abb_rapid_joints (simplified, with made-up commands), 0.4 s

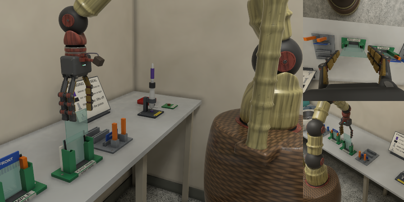R joints -43 17 27 89 0 47 13, 460 401 1007, 0 0 -100, -49 87 0, 98. Torso joints 259. Camera -266 746 1266, 71 -64 -28, -67 -75 1
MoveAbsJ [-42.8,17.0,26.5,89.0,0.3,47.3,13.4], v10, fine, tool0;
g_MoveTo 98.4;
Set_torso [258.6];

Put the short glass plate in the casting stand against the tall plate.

MoveAbsJ [-42.6,19.8,27.6,87.8,0.3,44.6,13.1], v80, fine, tool0;
g_MoveTo 94.7;
